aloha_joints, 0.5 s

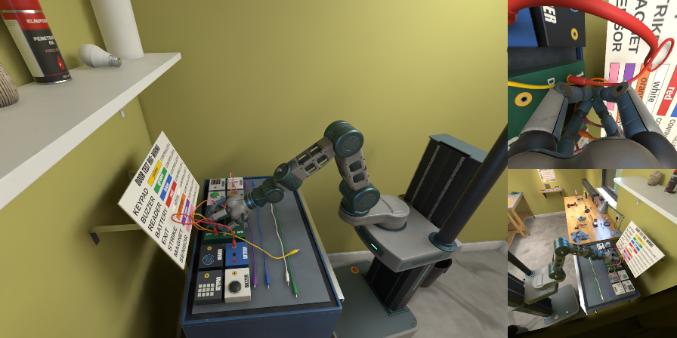R joints 6 -2 18 118 5 -17 49, 789 -78 1034, 86 -13 -49, 23 -75 62, 6, tips 0 -13 156, 14 0 156, 0 12 156, -12 0 156. Torso joints 594. Base. Camera 771 561 1676, -19 -81 -55, -97 23 -1
[0.100, -0.036, 0.317, 2.062, 0.080, -0.298, 0.854, 0.04, 0.000, -0.013, 0.156, 0.014, 0.000, 0.156, 0.000, 0.012, 0.156, -0.012, 0.000, 0.156, 0.594, 0.000, 0.000, 0.000]

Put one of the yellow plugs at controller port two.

[0.101, -0.035, 0.340, 2.024, 0.077, -0.284, 0.851, 0.00, 0.000, 0.012, 0.138, -0.022, 0.000, 0.127, 0.000, -0.025, 0.126, 0.025, 0.000, 0.126, 0.594, 0.000, 0.000, 0.000]
